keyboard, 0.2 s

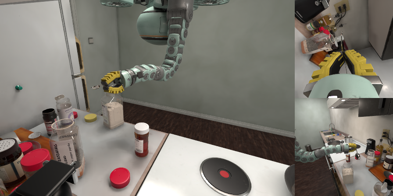R -149 183 545, -65 6 -76, -19 -98 8, 1. Camera 450, 1 39 92, 100 -2 0

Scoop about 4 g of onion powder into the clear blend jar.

> a6 r4 w4 k4 e5 x1
